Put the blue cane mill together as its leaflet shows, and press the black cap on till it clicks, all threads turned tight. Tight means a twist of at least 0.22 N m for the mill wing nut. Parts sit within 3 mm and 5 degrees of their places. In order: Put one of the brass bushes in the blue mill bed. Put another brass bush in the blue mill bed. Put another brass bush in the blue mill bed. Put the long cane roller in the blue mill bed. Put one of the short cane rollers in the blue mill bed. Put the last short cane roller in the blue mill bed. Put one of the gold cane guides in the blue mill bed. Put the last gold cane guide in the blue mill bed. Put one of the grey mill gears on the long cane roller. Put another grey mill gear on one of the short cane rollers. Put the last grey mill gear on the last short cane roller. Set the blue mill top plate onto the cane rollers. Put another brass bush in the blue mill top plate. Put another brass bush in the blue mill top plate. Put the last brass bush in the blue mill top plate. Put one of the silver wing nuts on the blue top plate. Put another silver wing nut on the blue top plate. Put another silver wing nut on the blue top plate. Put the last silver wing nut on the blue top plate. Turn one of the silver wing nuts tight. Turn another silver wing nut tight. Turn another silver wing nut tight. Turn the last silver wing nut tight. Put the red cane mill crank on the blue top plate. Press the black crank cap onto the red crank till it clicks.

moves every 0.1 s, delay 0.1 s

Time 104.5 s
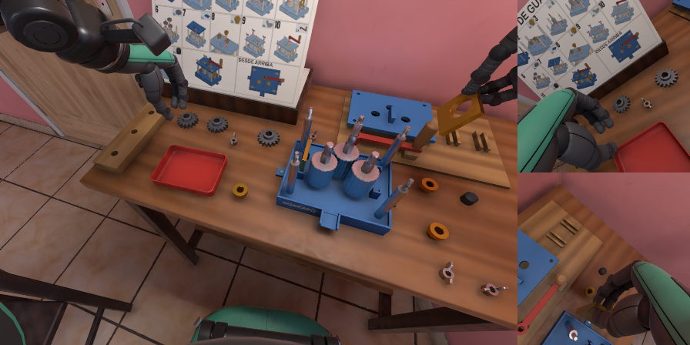C555 R580552322467593515590536477003t515538624i523556625m506556625r490542556l478542551e618511251 L460566333500600500472500404018t515470625i524437625m506436626r491459566l479461559e380519264 E506546

R470526484502499507500
R483540491
R493548497500500502500
R498546499
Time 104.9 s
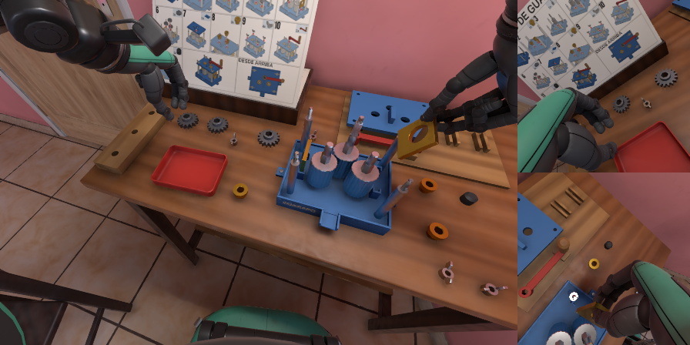C555 R567559316459590517587544479003t515538624i523556625m506556625r490542556l478542551e620515250 L460566333500600500472500404018t515470625i524437625m506436626r491459566l479461559e380519264 E506546

R500539499
R500530499e501506500
R499517500
hold
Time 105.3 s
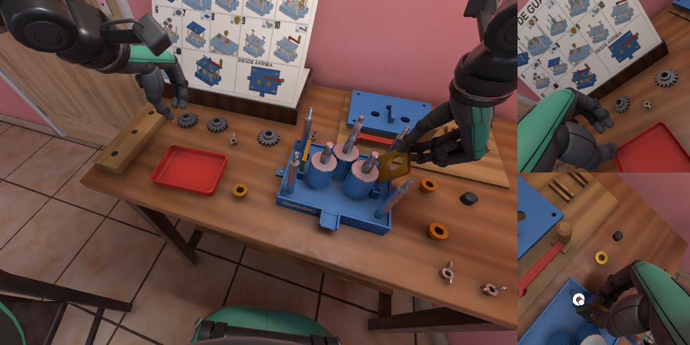C555 R566578315458589517587545479003t515538624i523556625m506556625r490542556l478542551e620520250 L460566333500600500472500404018t515470625i524437625m506436626r491459566l479461559e380519264 E506546

R500499500
hold
hold
hold
